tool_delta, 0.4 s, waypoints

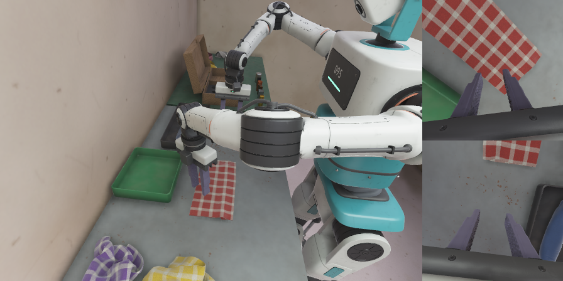R 98 512 837, 0 100 0, -99 0 13, 50. L -11 563 528, 11 99 -2, 69 -9 -72, 40. Base. Camera 624, 2 58 81, 100 -4 0

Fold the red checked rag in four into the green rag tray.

R500500500500500500500 L544492501505493556507 B500500500
